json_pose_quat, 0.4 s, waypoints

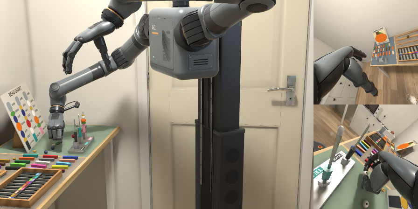R 460 -419 39, 1 6 -100, 38 92 6, 4, tips 17 30 107, 25 57 109, 6 44 65, -13 41 58. L 465 274 470, 6 -1 -100, -100 0 -6, 96, tips 17 13 122, 29 -106 123, 6 -107 125, -18 -107 121. Base. Camera 723 1416 639, -36 -90 -23, -93 38 -2
{"right": {"position": [0.460, -0.419, 0.039], "rotation": [0.003, -0.196, -0.980, -0.030], "gripper": 0.004, "thumb": [0.017, 0.030, 0.107], "index": [0.025, 0.057, 0.109], "middle": [0.006, 0.044, 0.065], "ring": [-0.013, 0.041, 0.058]}, "left": {"position": [0.465, 0.274, 0.470], "rotation": [0.016, -0.706, 0.707, -0.026], "gripper": 0.096, "thumb": [0.017, 0.013, 0.122], "index": [0.029, -0.106, 0.123], "middle": [0.006, -0.107, 0.125], "ring": [-0.018, -0.107, 0.121]}, "base": [0.000, 0.000, 0.000]}

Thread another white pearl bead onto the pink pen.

{"right": {"position": [0.428, -0.442, 0.117], "rotation": [0.004, -0.196, -0.980, -0.031], "gripper": 0.000, "thumb": [0.018, 0.033, 0.106], "index": [0.025, 0.054, 0.108]}, "left": {"position": [0.464, 0.274, 0.471]}}
